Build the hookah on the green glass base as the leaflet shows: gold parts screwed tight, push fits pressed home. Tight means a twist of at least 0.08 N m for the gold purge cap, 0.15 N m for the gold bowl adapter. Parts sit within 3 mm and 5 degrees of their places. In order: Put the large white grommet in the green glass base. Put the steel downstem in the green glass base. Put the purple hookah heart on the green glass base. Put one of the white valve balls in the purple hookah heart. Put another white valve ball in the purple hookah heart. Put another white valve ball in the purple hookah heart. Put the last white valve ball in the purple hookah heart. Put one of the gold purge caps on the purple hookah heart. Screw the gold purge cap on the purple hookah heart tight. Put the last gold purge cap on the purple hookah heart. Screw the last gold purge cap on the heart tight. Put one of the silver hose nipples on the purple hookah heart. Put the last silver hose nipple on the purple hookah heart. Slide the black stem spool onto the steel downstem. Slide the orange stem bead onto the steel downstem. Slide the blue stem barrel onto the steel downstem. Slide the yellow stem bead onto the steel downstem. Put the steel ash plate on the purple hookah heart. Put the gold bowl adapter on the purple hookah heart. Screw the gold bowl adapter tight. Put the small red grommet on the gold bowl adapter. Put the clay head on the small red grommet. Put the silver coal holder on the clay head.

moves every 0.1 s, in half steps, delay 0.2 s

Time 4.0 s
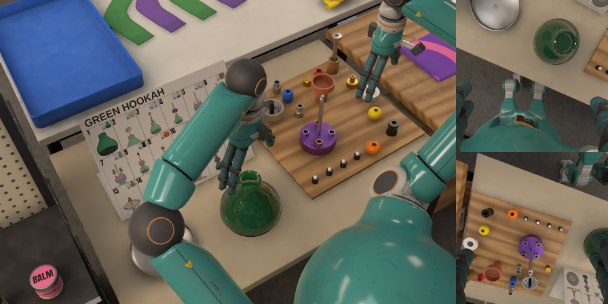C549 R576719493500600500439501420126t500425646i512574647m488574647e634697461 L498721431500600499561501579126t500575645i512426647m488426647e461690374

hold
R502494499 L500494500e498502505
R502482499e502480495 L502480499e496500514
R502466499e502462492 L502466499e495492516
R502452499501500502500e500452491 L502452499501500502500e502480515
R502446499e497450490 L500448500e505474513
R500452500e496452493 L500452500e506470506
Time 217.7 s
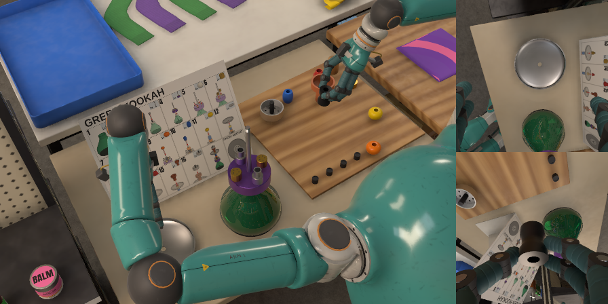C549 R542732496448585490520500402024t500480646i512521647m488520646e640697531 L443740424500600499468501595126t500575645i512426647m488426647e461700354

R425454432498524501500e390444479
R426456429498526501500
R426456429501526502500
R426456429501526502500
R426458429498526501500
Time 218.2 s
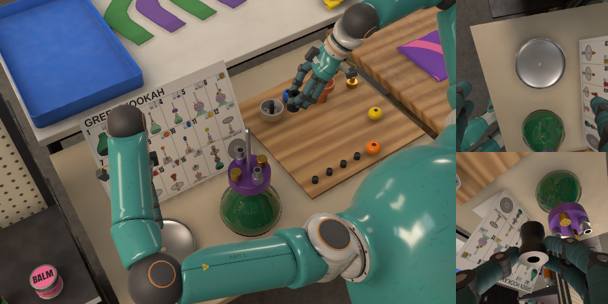C549 R523721480447585500499500400024t500480646i512521647m488520646e609681524 L443740424500600499468501595126t500575645i512426647m488426647e461700354

R429460430498526501500e413450422
R436466435501524502500e426454420
R445470442501520502500e433474430
R462480461501514502500e450496455
R478490478501508502500e469504476
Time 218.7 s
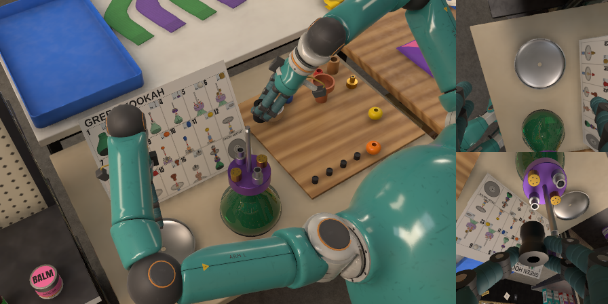C549 R504711461449585513476500403024t500480646i512521647m488520646e585670505 L443740424500600499468501595126t500575645i512426647m488426647e461700354

R491494491
hold
hold
R500500500498500497500
R498500501495500491500
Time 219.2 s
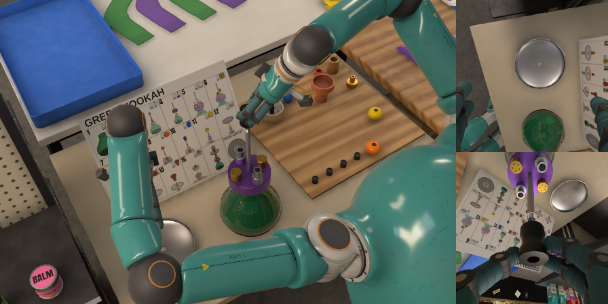C549 R500708457449585516471500404024t500480646i512521647m488520646e581670501 L443740424500600499468501595126t500575645i512426647m488426647e461700354

R498500501494500490500
R499500503496500493500
hold
hold
hold
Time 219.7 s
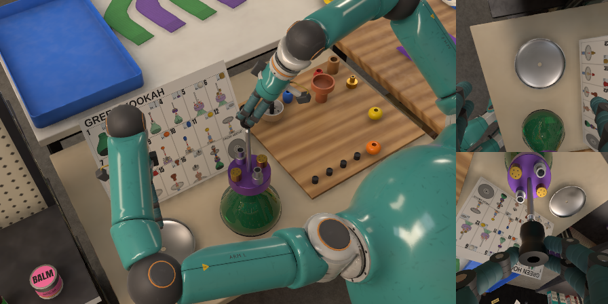C549 R499708457454588513471498404024t500480646i512521647m488520646e579671501 L443740424500600499468501595126t500575645i512426647m488426647e461700354

R498508501499500498500
R498518501
R498524501
R500520500
R500512500
R500504500
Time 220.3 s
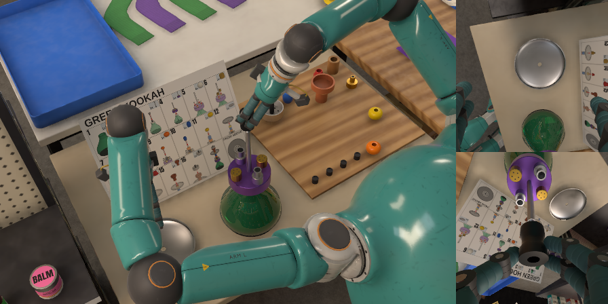C549 R499712458455588512471498404024t500480646i512521647m488520646e579673502 L443740424500600499468501595126t500575645i512426647m488426647e461700354

hold
hold
R500524500
R500548500
R500568500
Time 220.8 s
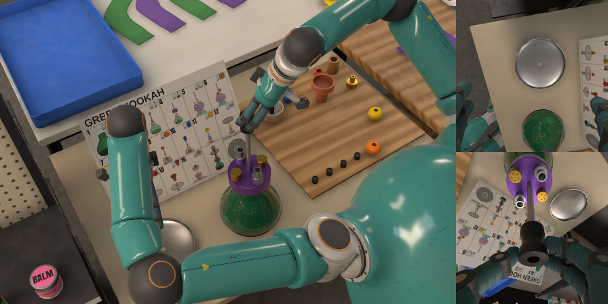C549 R499717457455589512471498404024t500480646i512521647m488520646e578674503 L443740424500600499468501595126t500575645i512426647m488426647e461700354

R500578500
R500582500
R500584500
R500582500
R500580500
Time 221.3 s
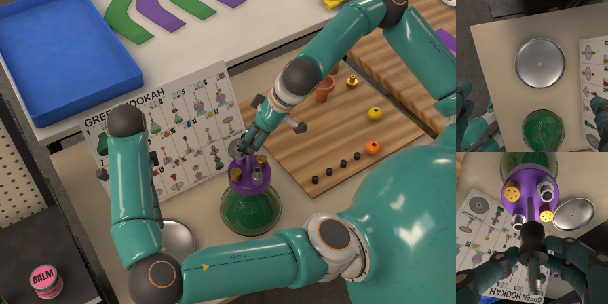C549 R499738457455588512471498404024t500480646i512521647m488520646e575682507 L443740424500600499468501595126t500575645i512426647m488426647e461700354

R500562500
R500542500
R500520500
hold
Re502496499
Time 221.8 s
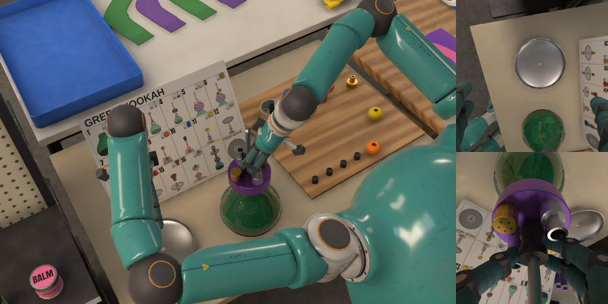C549 R499750457455588512471498404024t500480646i512521647m488520646e572688509 L443740424500600499468501595126t500575645i512426647m488426647e461700354

hold
R500500500
Rt500510496i500491497m500493498
R500502500t500503499i500497499m500497499
Rt500499500i500501500m500501500
R500502500t500498500i500502500m500502500
Rt500497500i500503500m500503500
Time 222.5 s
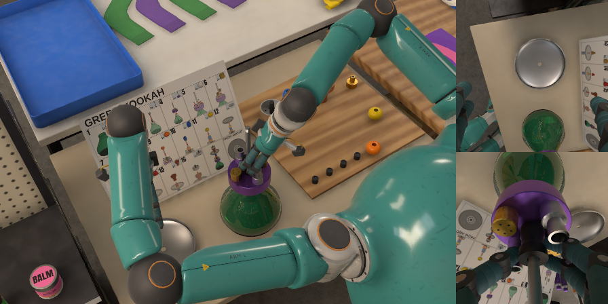C549 R499750457455588512471498404025t500479646i512522647m488520646e572688508 L443740424500600499468501595126t500575645i512426647m488426647e461700354

Rt500497500i500503500m500503500
hold
R502496499t500496500i500503500m500503500
R511478499t500490500i500509500m500510500
R520460496
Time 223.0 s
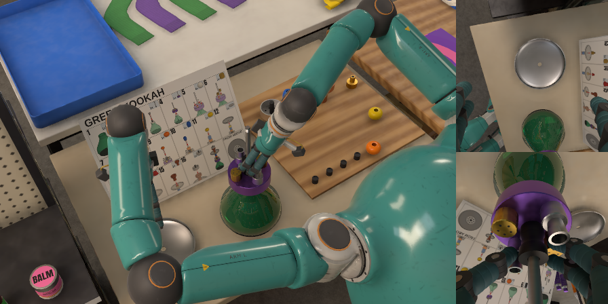C549 R500750457455589512471498404036t500473646i512526647m488525646e572688508 L443740424500600499468501595126t500575645i512426647m488426647e461700354

R528458496500496500500
R533466502499490498500i500503499
R539484517501480497500i500501499
R544500530500472496500e553508546
R546512538500466496500
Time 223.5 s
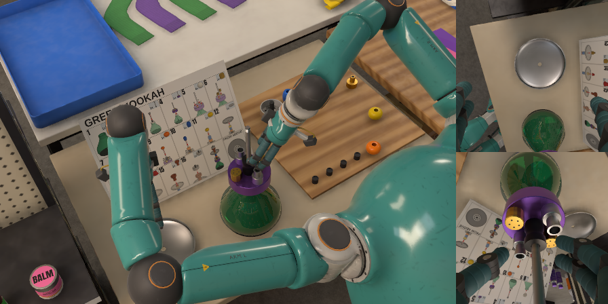C549 R508742459455589507481499402052t500465646i512534646m488534646e579684512 L443740424500600499468501595126t500575645i512426647m488426647e461700354

R547518543500464496500
R546524545501464497500
R548526549501464497500
R550530552501464497500
R548532553501462497500
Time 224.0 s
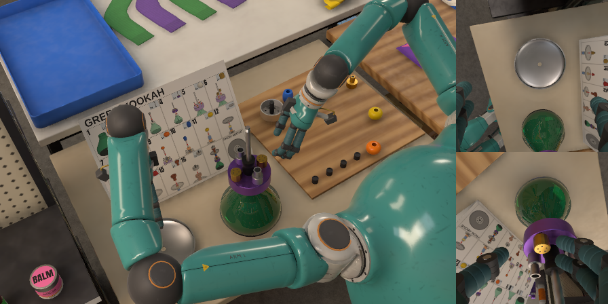C549 R521747471457590493515499401052t500465646i512534646m488534646e597693527 L443740424500600499468501595126t500575645i512426647m488426647e461700354

R550534557501462497500e582538532
R553536558501464497500e588534527
R558542559502464499500e589538519
R564546561500464500500e594538512
R569546562500464500500
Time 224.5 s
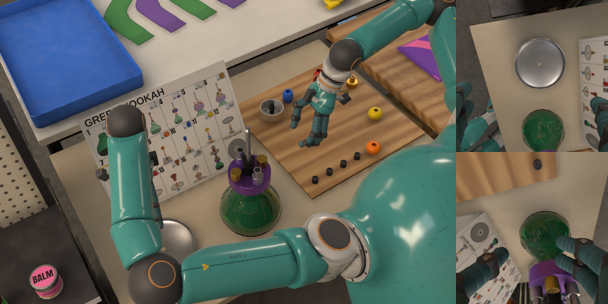C549 R535756484462590481544500410052t500465646i512534646m488534646e621704535 L443740424500600499468501595126t500575645i512426647m488426647e461700354

R571548561500466500500
R575550557499470503500
R578550553499474503500
R581550547497476504500
R584552540497480504500
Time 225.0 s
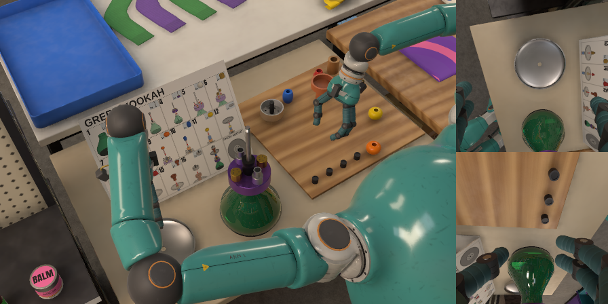C549 R557771501468589469570500428052t500465646i512534646m488534646e647711533 L443740424500600499468501595126t500575645i512426647m488426647e461700354

R587552534496484505500
R588550527496488505500
R587548520496492505500
R580542513495494503500
R561530507495496503500
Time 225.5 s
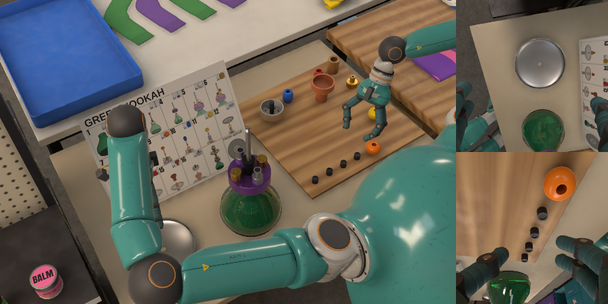C549 R581785508468586461577501437052t500465646i512534646m488534646e668710522 L443740424500600499468501595126t500575645i512426647m488426647e461700354

R539520504
R519510501498500501500
hold
hold
hold
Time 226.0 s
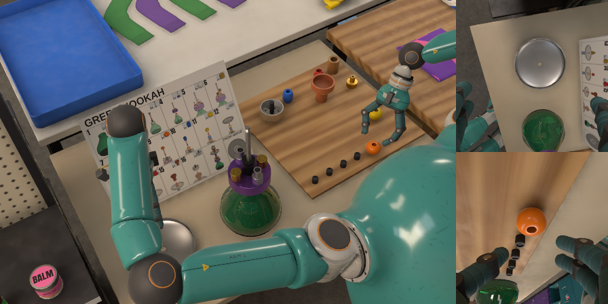C549 R588788508467585459578500437052t500465646i512534646m488534646e674707517 L443740424500600499468501595126t500575645i512426647m488426647e461700354

R500516500
R501530502502500499500
R501536502
R500536500
R500534500
R500528500
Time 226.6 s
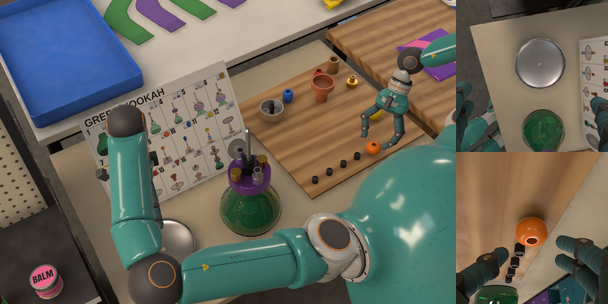C549 R588795509467585460578500437052t500465646i512534646m488534646e672710520 L443740424500600499468501595126t500575645i512426647m488426647e461700354

R500516500
R500506500
hold
hold
Rt500505499i500496500m500495500
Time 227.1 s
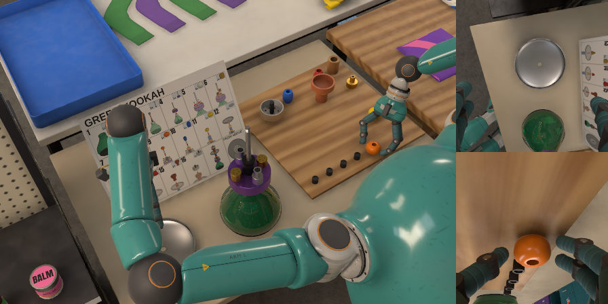C549 R588799509467585460578500437052t500465646i512534646m488534646e671711521 L443740424500600499468501595126t500575645i512426647m488426647e461700354

hold
Rt500505500i500495500m500495500
Rt500504500i500496500m500495500
Rt500504500i500496500m500495500
Rt500504500i500496500m500495500
Rt500504500i500496500m500495500
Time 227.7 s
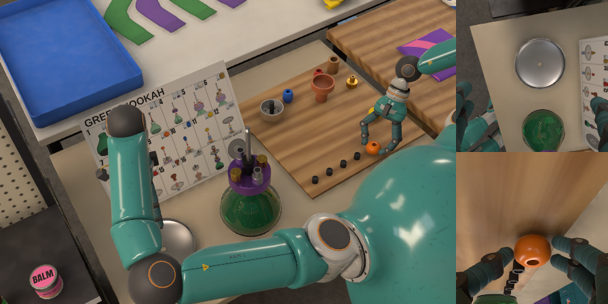C549 R588799509467585460578500437039t500472645i512529646m488527646e671711521 L443740424500600499468501595126t500575645i512426647m488426647e461700354

Rt500499500i500499500m500501500
Rt500504499i500498500m500497499
Rt500508498i500495499m500494498
Rt500512497i500493498m500491498
Ri500492498
R500488500i500491498m500491498
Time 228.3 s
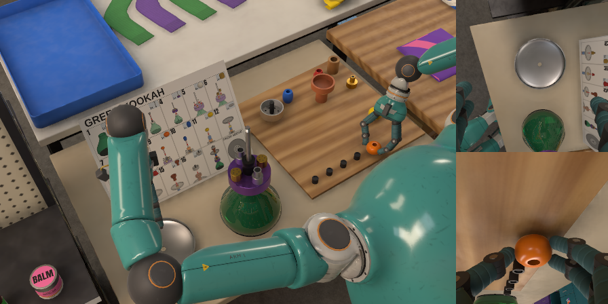C549 R588799509467585460578500437035t500474645i512527646m488525646e671711521 L443740424500600499468501595126t500575645i512426647m488426647e461700354

R500468500
R492446498500498500500
R476430495500494500500t500511497i500492498
R461420492500490500500
R451416486500490500500
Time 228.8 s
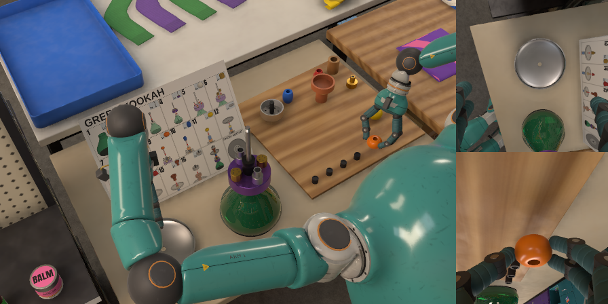C549 R586789508468586459579501439034t500474645i512526646m488524646e672708519 L443740424500600499468501595126t500575645i512426647m488426647e461700354

R445414483497490499500e464498525
R441414480498490501500
R439416477500490500500
R440418474500492500500
R439418472498494501500
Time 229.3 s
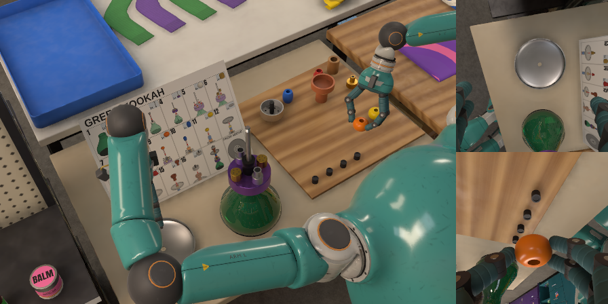C549 R570763503473586456585500447034t500474645i512526646m488524646e662708526 L443740424500600499468501595126t500575645i512426647m488426647e461700354

R440420470498496501500
R438420466
R437422464500498500500e425474517
R436426463e420472513
R433428462e418476509
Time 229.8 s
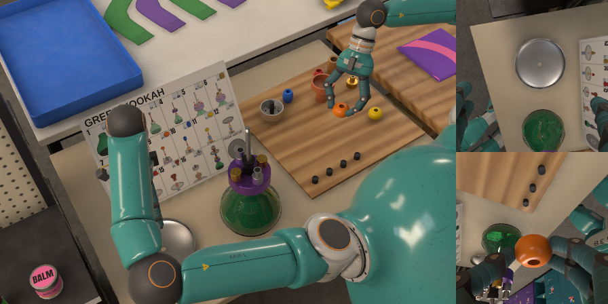C549 R553741494474586455587500450034t500474645i512526646m488524646e643705533 L443740424500600499468501595126t500575645i512426647m488426647e461700354

R434430459e414474502
R433432457498502501500e416466494
R431436454498504501500
R427440451501506502500
R425446448501506502500
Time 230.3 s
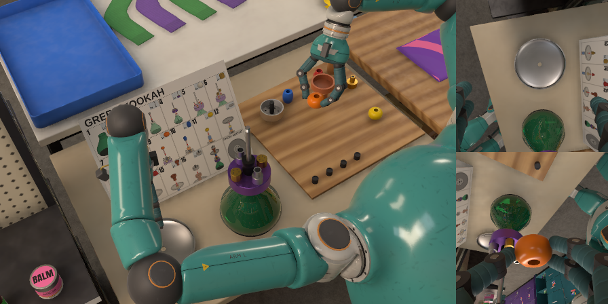C549 R534723483473585455586500449034t500474645i512526646m488524646e620696533 L443740424499600499468501595126t500575645i512426647m488426647e461700354

R424454446498508501500
R420462444498510501500
R420470442501510502500
R421480441501510502500
R422492443501510502500e433476453
